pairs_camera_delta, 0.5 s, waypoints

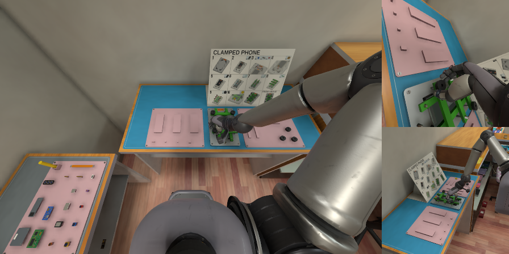R 117 13 628, -1 52 85, -51 -73 45, 29, tips 11 18 105, 21 59 105, 5 60 105, -9 35 48. Base. Head 0 59. Camera 602, 0 -52 -86

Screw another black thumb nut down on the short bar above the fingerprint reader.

position x=+3 y=+2 z=+0 rotation rx=+0.8 ry=-33.4 rz=-55.9 grip=+1 thumb thumb_x=+1 thumb_y=+0 thumb_z=+0 index index_x=+0 index_y=+1 index_z=+0 middle middle_x=+0 middle_y=+1 middle_z=+0 ring ring_x=+0 ring_y=-1 ring_z=+7 | base forward=+0 left=+0 turn_left=+0.0
